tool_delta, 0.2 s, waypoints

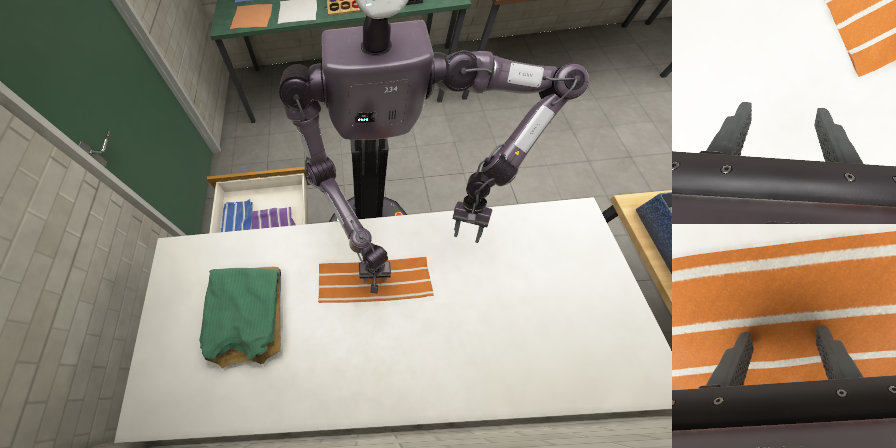R 46 1191 359, 1 100 -5, -100 1 -2, 60. L 371 1043 462, 1 91 -40, -88 20 43, 60. Base. Camera 2014, -8 89 45, 100 9 0

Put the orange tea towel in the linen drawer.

R500500506500499500500 L499499499 B500500500
